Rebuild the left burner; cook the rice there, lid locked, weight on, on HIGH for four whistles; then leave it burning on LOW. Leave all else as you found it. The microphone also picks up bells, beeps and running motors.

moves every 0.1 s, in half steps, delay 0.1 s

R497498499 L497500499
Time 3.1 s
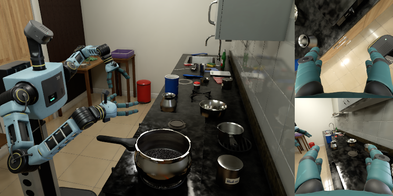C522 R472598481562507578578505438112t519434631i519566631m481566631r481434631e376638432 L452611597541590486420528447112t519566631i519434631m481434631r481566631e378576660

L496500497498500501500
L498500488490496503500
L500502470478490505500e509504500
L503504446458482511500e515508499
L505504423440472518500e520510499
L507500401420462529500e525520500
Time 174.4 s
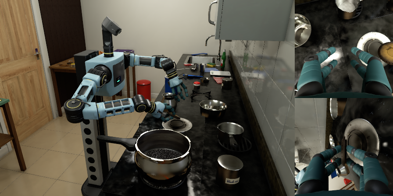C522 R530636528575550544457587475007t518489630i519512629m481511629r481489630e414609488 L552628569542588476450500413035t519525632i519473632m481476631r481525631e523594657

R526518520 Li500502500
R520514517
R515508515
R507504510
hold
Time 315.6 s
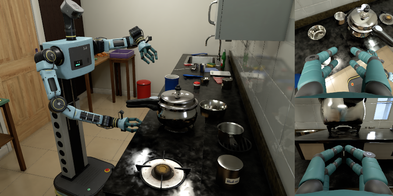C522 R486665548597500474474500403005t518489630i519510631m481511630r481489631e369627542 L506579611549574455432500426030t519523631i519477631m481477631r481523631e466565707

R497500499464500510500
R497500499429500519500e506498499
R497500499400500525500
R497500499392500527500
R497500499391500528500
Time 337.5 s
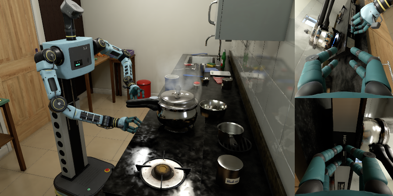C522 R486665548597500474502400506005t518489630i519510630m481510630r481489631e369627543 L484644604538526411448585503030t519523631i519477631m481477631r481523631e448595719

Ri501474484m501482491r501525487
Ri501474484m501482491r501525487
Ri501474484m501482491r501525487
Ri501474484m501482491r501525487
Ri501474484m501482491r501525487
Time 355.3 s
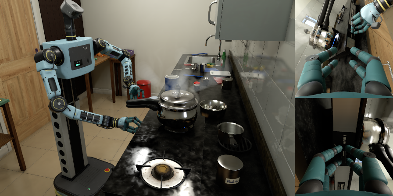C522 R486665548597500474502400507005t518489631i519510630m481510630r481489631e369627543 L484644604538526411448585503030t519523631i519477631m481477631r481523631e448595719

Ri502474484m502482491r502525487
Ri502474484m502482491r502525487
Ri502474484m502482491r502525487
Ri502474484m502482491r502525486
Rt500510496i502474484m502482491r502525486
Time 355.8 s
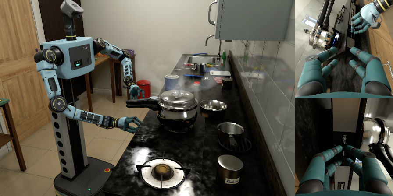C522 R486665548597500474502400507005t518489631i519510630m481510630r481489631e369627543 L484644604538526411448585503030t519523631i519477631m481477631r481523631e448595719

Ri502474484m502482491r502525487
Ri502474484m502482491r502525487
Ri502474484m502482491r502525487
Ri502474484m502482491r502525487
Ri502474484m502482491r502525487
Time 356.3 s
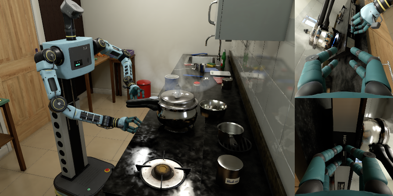C522 R486665548597500474502400507005t518489631i519510630m481510630r481489631e369627543 L484644604538526411448585503030t519523631i519477631m481477631r481523631e448595719

Ri502474484m502482491r502525487
Ri502474484m502482491r502525487
Ri502474484m502482491r502525487
Ri502474484m502482491r502525487
Ri502474484m502482491r502525487
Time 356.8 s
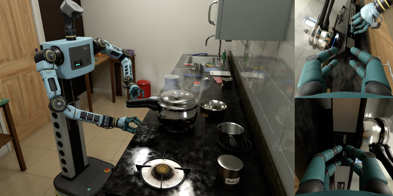C522 R486665548597500474502400507005t518489631i519510630m481510630r481489631e369627543 L484644604538526411448585503030t519523631i519477631m481477631r481523631e448595719

Ri502474484m502482491r502525487
Ri502474484m502482491r502525487
Ri502474484m502482491r502525487
Ri501474484m502482491r502525487
Ri501474484m502482491r502525487
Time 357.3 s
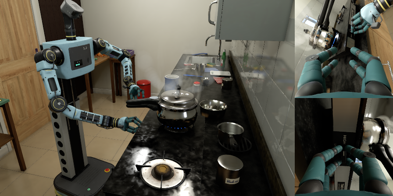C522 R486665548597500474502400507005t518489631i519510630m481510630r481489631e369627543 L484644604538526411448585503030t519523631i519477631m481477631r481523631e448595719

Ri501474484m502482491r502525487
Ri501474484m502482491r502525487
Ri501474484m502482491r502525487
Ri501474484m502482491r502525487
Ri501474484m502482491r502525487
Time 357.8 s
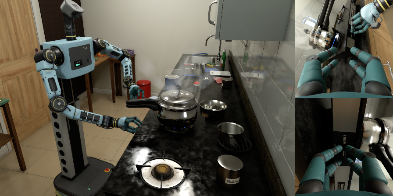C522 R486665548597500474502400507005t518489631i519510630m481510630r481489631e369627543 L484644604538526411448585503030t519523631i519477631m481477631r481523631e448595719

Ri501474484m502482491r502525487
Ri501474484m502482491r502525487
Ri501474484m502482491r502525487
Ri501474484m502482491r502525487
Ri501474484m502482491r502525487
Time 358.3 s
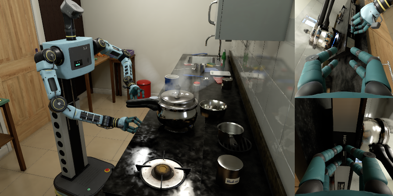C522 R486665548597500474502400507005t518489631i519510630m481510630r481489631e369627543 L484644604538526411448585503030t519523631i519477631m481477631r481523631e448595719

Ri501474484m502482491r502525487
Ri501474484m502482491r502525487
Ri501474484m502482491r502525487
Ri501474484m502482491r502525487
Ri501474484m502482491r502525487
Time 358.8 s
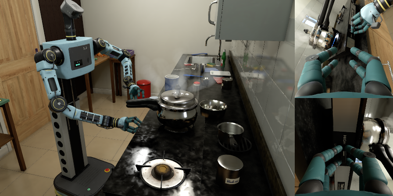C522 R486665548597500474502400507005t518489631i519510630m481510630r481489631e369627543 L484644604538526411448585503030t519523631i519477631m481477631r481523631e448595719

Ri501474484m502482491r502525487
Ri501474484m502482491r502525487
Ri501474484m502482491r502525487
Ri501474484m502482491r502525487
Ri501474484m502482491r502525487
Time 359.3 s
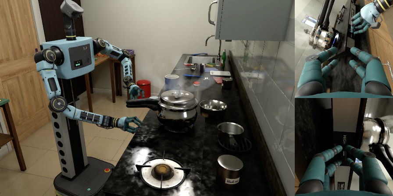C522 R486665548597500474502400507005t518489631i519510630m481510630r481489631e369627543 L484644604538526411448585503030t519523631i519477631m481477631r481523631e448595719

Ri501474484m502482491r502525487
Ri501474484m502482491r502525487
Ri501474484m502482491r502525487
Ri501474484m502482491r502525487
Ri501474484m502482491r502525487
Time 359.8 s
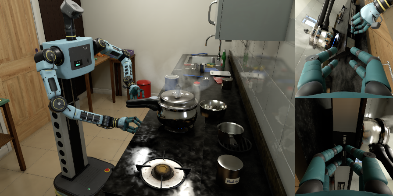C522 R486665548597500474502400507005t518489631i519510630m481510630r481489631e369627543 L484644604538526411448585503030t519523631i519477631m481477631r481523631e448595719

Ri501474484m502482491r502525487
Ri501474484m502482491r502525487
Ri501474484m502482491r502525487
Ri501474484m502482491r502525487
Ri501474484m502482491r502525487
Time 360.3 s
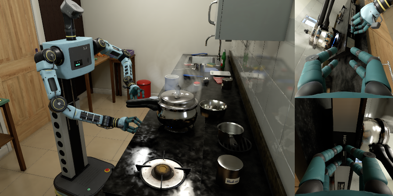C522 R486665548597500474502400507005t518489631i519510630m481510630r481489631e369627543 L484644604538526411448585503030t519523631i519477631m481477631r481523631e448595719

Ri501474484m502482491r502525487
Ri501474484m502482491r502525487
Ri501474484m502482491r502525487
Ri501474484m502482491r502525487
Ri501474484m502482491r502525487
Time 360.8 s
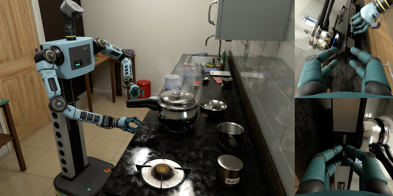C522 R486665548597500474502400507005t518489631i519510630m481510630r481489631e369627543 L484644604538526411448585503030t519523631i519477631m481477631r481523631e448595719

Ri501474484m502482491r502525487
Ri501474484m502482491r502525487
Ri501474484m502482491r502525487
Ri501474484m502482491r502525487
Ri501474484m502482491r502525487
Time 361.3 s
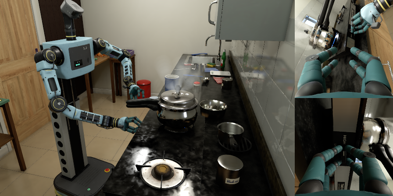C522 R486665548597500474502400507005t518489631i519510630m481510630r481489631e369627543 L484644604538526411448585503030t519523631i519477631m481477631r481523631e448595719

Ri501474484m502482491r502525487
Ri501474484m502482491r502525487
Ri501474484m502482491r502525487
Ri501474484m502482491r502525487
Ri501474484m502482491r502525487
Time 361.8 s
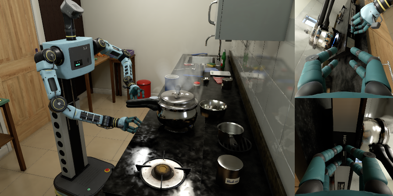C522 R486665548597500474502400507005t518489631i519510630m481510630r481489631e369627543 L484644604538526411448585503030t519523631i519477631m481477631r481523631e448595719

Ri501474484m502482491r502525487
Ri501474484m502482491r502525487
Ri501474484m502482491r502525487
Ri501474484m502482491r502525487
Ri501474484m502482491r502525487
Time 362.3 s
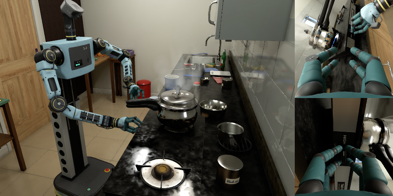C522 R486665548597500474502400507005t518489631i519510630m481510630r481489631e369627543 L484644604538526411448585503030t519523631i519477631m481477631r481523631e448595719

Ri501474484m502482491r502525487
Ri501474484m502482491r502525487
Ri501474484m502482491r502525487
Ri501474484m502482491r502525487
Ri501474484m502482491r502525487
Ri501474484m502482491r502525487
Ri501474484m502482491r502525487
Ri501474484m502482491r502525487
Ri501474484m502482491r502525487
Ri501474484m502482491r502525487
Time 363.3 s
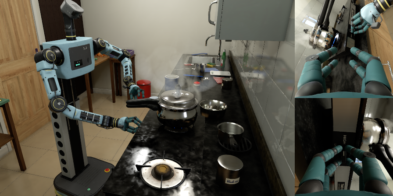C522 R486665548597500474502400507005t518489631i519510630m481510630r481489631e369627543 L484644604538526411448585503030t519523631i519477631m481477631r481523631e448595719

Ri501474484m502482491r502525487
Ri501474484m502482491r502525487
Ri501474484m502482491r502525487
Ri501474484m502482491r502525487
Ri501474484m502482491r502525487
Ri501474484m502482491r502525487
Ri501474484m502482491r502525487
Ri501474484m502482491r502525487
Ri501474484m502482491r502525487
Ri501474484m502482491r502525487
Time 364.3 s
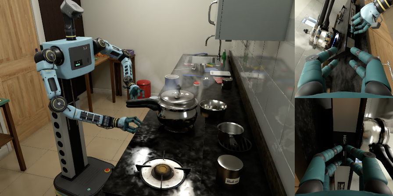C522 R486665548597500474502400507005t518489631i519510630m481510630r481489631e369627543 L484644604538526411448585503030t519523631i519477631m481477631r481523631e448595719

Ri501474484m502482491r502525487
Ri501474484m502482491r502525487
Ri501474484m502482491r502525487
Ri501474484m502482491r502525487
Ri501474484m502482491r502525487
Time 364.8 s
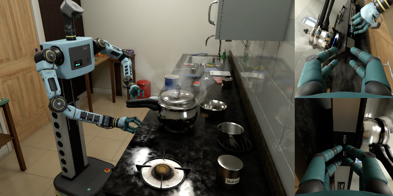C522 R486665548597500474502400507005t518489631i519510630m481510630r481489631e369627543 L484644604538526411448585503030t519523631i519477631m481477631r481523631e448595719

Ri501474484m502482491r502525487
Ri501474484m502482491r502525487
Ri501474484m502482491r502525487
Ri501474484m502482491r502525487
Ri501474484m502482491r502525487
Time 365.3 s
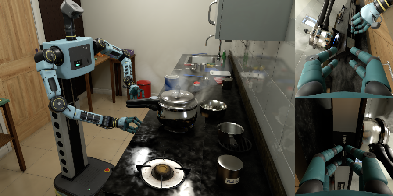C522 R486665548597500474502400507005t518489631i519510630m481510630r481489631e369627543 L484644604538526411448585503030t519523631i519477631m481477631r481523631e448595719

Ri501474484m502482491r502525487
Ri501474484m502482491r502524487
Ri501474484m502482491r502524487
Ri501474484m502482491r502525487
Ri501474484m502482491r502525487
Ri501474484m502482491r502525487
Ri501474484m502482491r502524487
Ri501474484m502482491r502524487
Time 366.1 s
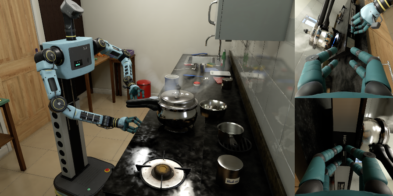C522 R486665548597500474502400507005t518489631i519510630m481510630r481489631e369627543 L484644604538526411448585503030t519523631i519477631m481477631r481523631e448595719

Ri501474484m502482491r502525487
Ri501474484m502482491r502525487
Ri501474484m502482491r502525487
Ri501474484m502482491r502524487
Ri501474484m502482491r502524487
Ri501474484m502482491r502525487
Ri501474484m502482491r502525487
Ri501474484m502482491r502524487
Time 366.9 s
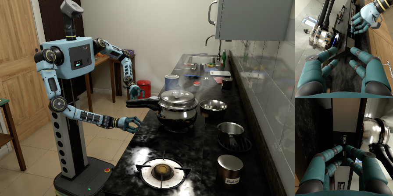C522 R486665548597500474502400507005t518489631i519510630m481510630r481489631e369627543 L484644604538526411448585503030t519523631i519477631m481477631r481523631e448595719

Ri501474484m502482491r502524487
Ri501474484m502482491r502524487
Ri501474484m502482491r502525487
Ri501474484m502482491r502525487
Ri501474484m502482491r502524487
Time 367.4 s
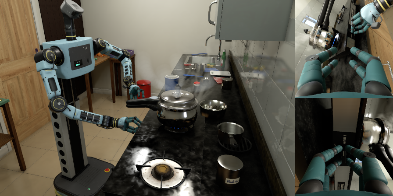C522 R486665548597500474502400507005t518489631i519510630m481510630r481489631e369627543 L484644604538526411448585503030t519523631i519477631m481477631r481523631e448595719

Ri501474484m502482491r502524487
Ri501474484m502482491r502524487
Ri501474484m502482491r502524487
Ri501474484m502482491r502524487
Ri501474484m502482491r502524487
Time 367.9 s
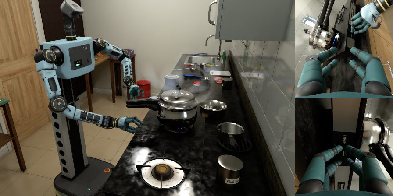C522 R486665548597500474502400507005t518489631i519510630m481510630r481489631e369627543 L484644604538526411448585503030t519523631i519477631m481477631r481523631e448595719

Ri501474484m502482491r502524487
Ri501474484m502482491r502524487
Ri501474484m502482491r502524487
Ri501474484m502482491r502524487
Ri501474484m502482491r502524487
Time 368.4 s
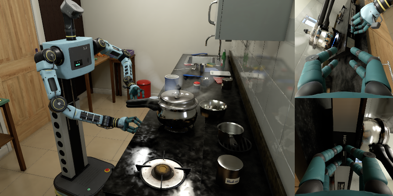C522 R486665548597500474502400507005t518489631i519510630m481510630r481489631e369627543 L484644604538526411448585503030t519523631i519477631m481477631r481523631e448595719

Ri501474484m502482491r502524487
Ri501474484m502482491r502524487
Ri501474484m502482491r502524487
Ri501474484m502482491r502524487
Ri501474484m502482491r502524487
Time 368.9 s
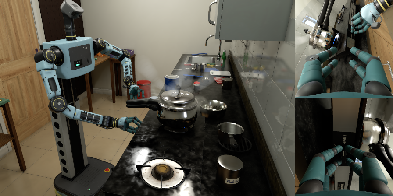C522 R486665548597500474502400507005t518489631i519510630m481510630r481489631e369627543 L484644604538526411448585503030t519523631i519477631m481477631r481523631e448595719

Ri501474484m502482491r502524487
Ri501474484m502482491r502524487
Ri501474484m502482491r502524487
Ri501474484m502482491r502524487
Ri501474484m502482491r502524487
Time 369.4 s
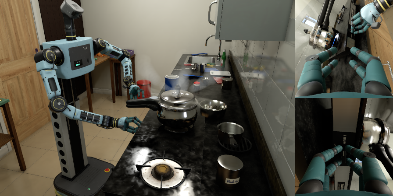C522 R486665548597500474502400507005t518489631i519510630m481510630r481489631e369627543 L484644604538526411448585503030t519523631i519477631m481477631r481523631e448595719

Ri501474484m502482491r502524487
Ri501474484m502482491r502524487
Ri501474484m502482491r502524487
Ri501474484m502482491r502524487
Ri501474484m502482491r502524487
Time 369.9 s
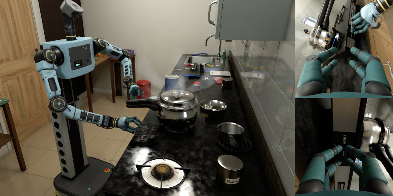C522 R486665548597500474502400507005t518489631i519510630m481510630r481489631e369627543 L484644604538526411448585503030t519523631i519477631m481477631r481523631e448595719

Ri501474484m502482491r502524487
Ri501474484m502482491r502524487
Ri501474484m502482491r502524487
Ri501474484m502482491r502524487
Ri501474484m502482491r502524487
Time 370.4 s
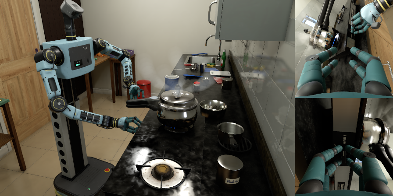C522 R486665548597500474502400507005t518489631i519510630m481510630r481489631e369627543 L484644604538526411448585503030t519523631i519477631m481477631r481523631e448595719

Ri501474484m502482491r502524487
Ri501474484m502482491r502524487
Ri501474484m502482491r502524487
Ri501474484m502482491r502524487
Ri501474484m502482491r502524487
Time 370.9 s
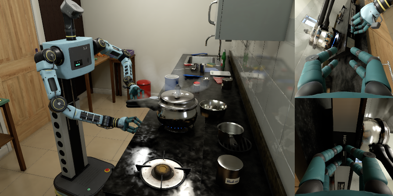C522 R486665548597500474502400507005t518489631i519510630m481510630r481489631e369627543 L484644604538526411448585503030t519523631i519477631m481477631r481523631e448595719

Ri501474484m502482491r502524487
Ri501474484m502482491r502524487
Ri501474484m502482491r502524487
Ri501474484m502482491r502524487
Ri501474484m502482491r502524487
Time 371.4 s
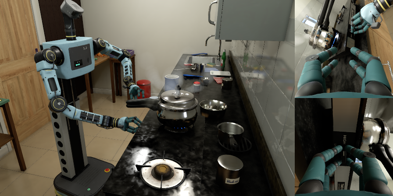C522 R486665548597500474502400507005t518489631i519510630m481510630r481489631e369627543 L484644604538526411448585503030t519523631i519477631m481477631r481523631e448595719

Ri501474484m502482491r502524487
Ri501474484m502482491r502524487
Ri501474484m502482491r502524487
Ri501474484m502482491r502524487
Ri501474484m502482491r502524487
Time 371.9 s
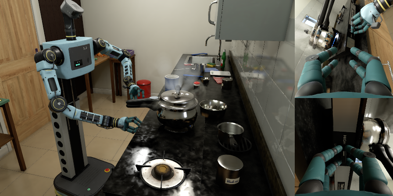C522 R486665548597500474502400507005t518489631i519510630m481510630r481489631e369627543 L484644604538526411448585503030t519523631i519477631m481477631r481523631e448595719

Ri501474484m502482491r502524487
Ri501474484m502482491r502524487
Ri501474484m502482491r502524487
Ri501474484m502482491r502524487
Ri501474484m502482491r502524487
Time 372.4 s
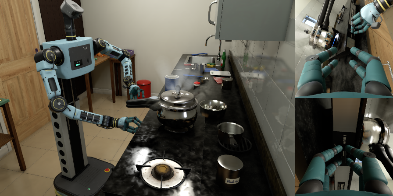C522 R486665548597500474502400507005t518489631i519510630m481510630r481489631e369627543 L484644604538526411448585503030t519523631i519477631m481477631r481523631e448595719

Ri501474484m502482491r502524487
Ri501474484m502482491r502524487
Ri501474484m502482491r502524487
Ri501474484m502482491r502524487
Ri501474484m502482491r502524487
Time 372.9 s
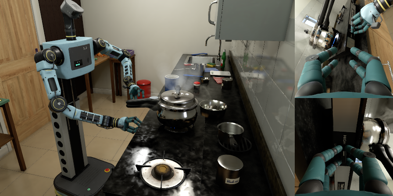C522 R486665548597500474502400507005t518489631i519510630m481510630r481489631e369627543 L484644604538526411448585503030t519523631i519477631m481477631r481523631e448595719

Ri501474484m502482491r502524487
Ri501474484m502482491r502524487
Ri501474484m502482491r502524487
Ri501474484m502482491r502524487
Ri501474484m502482491r502524487
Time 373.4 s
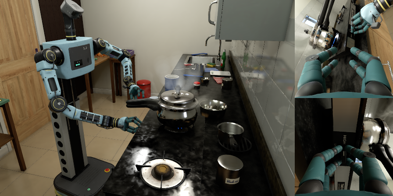C522 R486665548597500474502400507005t518489631i519510630m481510630r481489631e369627543 L484644604538526411448585503030t519523631i519477631m481477631r481523631e448595719

Ri501474484m502482491r502524487
Ri501474484m502482491r502524487
Ri501474484m502482491r502524487
Ri501474484m502482491r502524487
Ri501474484m502482491r502524487
Ri501474484m502482491r502524487
Ri501474484m502482491r502524487
Ri501474484m502482491r502524487
Ri501474484m502482491r502524487
Ri501474484m502482491r502524487
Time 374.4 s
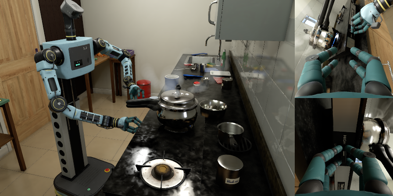C522 R486665548597500474502400507005t518489631i519510630m481510630r481489631e369627543 L484644604538526411448585503030t519523631i519477631m481477631r481523631e448595719

Ri501474484m502482491r502524487
Ri501474484m502482491r502524487
Ri501474484m502482491r502524487
Ri501474484m502482491r502524487
Ri501474484m502482491r502524487
Ri501474484m502482491r502524487
Ri501474484m502482491r502524487
Ri501474484m502482491r502524487
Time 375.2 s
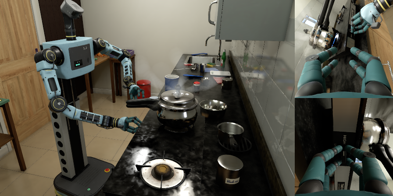C522 R486665548597500474502400507005t518489631i519510630m481510630r481489631e369627543 L484644604538526411448585503030t519523631i519477631m481477631r481523631e448595719

Ri501474484m502482491r502524487
Ri501474484m502482491r502524487
Ri501474484m502482491r502524487
Ri501474484m502482491r502524487
Ri501474484m502482491r502524487
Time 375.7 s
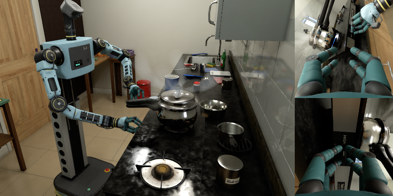C522 R486665548597500474502400507005t518489631i519510630m481510630r481489631e369627543 L484644604538526411448585503030t519523631i519477631m481477631r481523631e448595719

Ri501474484m502482491r502524487
Ri501474484m502482491r502524487
Ri501474484m502482491r502524487
Ri501474484m502482491r502524487
Ri501474484m502482491r502524487
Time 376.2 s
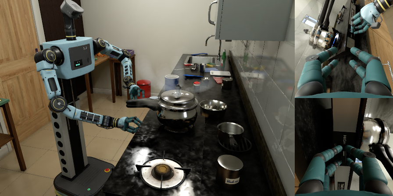C522 R486665548597500474502400507005t518489631i519510630m481510630r481489631e369627543 L484644604538526411448585503030t519523631i519477631m481477631r481523631e448595719

Ri501474484m502482491r502524487
Ri501474484m502482491r502524487
Ri501474484m502482491r502524487
Ri501474484m502482491r502524487
Ri501474484m502482491r502524487
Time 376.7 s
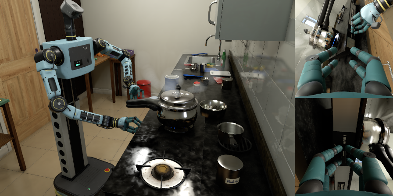C522 R486665548597500474502400507005t518489631i519510630m481510630r481489631e369627543 L484644604538526411448585503030t519523631i519477631m481477631r481523631e448595719

Ri501474484m502482491r502524487
Ri501474484m502482491r502524487
Ri501474484m502482491r502524487
Ri501474484m502482491r502524487
Ri501474484m502482491r502524487
Ri501474484m502482491r502524487
Ri501474484m502482491r502524487
Ri501474484m502482491r502524487
Ri501474484m502482491r502524487
Ri501474484m502482491r502524487
Ri501474484m502482491r502524487
Ri501474484m502482491r502524487
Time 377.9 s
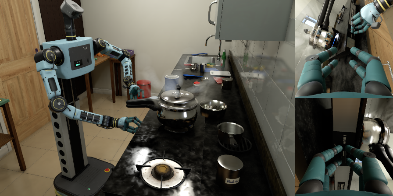C522 R486665548597500474502400507005t518489631i519510630m481510630r481489631e369627543 L484644604538526411448585503030t519523631i519477631m481477631r481523631e448595719

Ri501474484m502482491r502524487
Ri501474484m502482491r502524487
Ri501474484m502482491r502524487
Ri501474484m502482491r502524487
Ri501474484m502482491r502524487
